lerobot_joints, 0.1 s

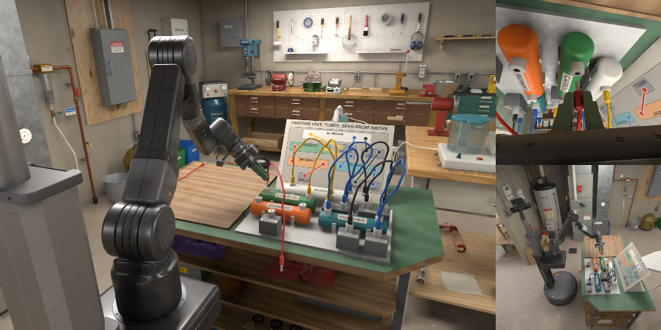R joints -12 44 91 -55 58 123, 619 -76 1006, 18 -67 -72, 96 27 0, 13. Torso joints 496. Base. Camera -432 -467 1445, 86 37 -33, 39 -92 -2
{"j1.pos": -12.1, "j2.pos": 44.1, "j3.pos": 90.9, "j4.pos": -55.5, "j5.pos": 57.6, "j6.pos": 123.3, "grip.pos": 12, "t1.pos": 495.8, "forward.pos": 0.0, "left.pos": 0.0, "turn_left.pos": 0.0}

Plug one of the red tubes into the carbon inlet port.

{"j1.pos": -12.1, "j2.pos": 44.6, "j3.pos": 90.7, "j4.pos": -55.4, "j5.pos": 57.5, "j6.pos": 123.3, "grip.pos": 0, "t1.pos": 495.8, "forward.pos": 0.0, "left.pos": -0.1, "turn_left.pos": 0.0}
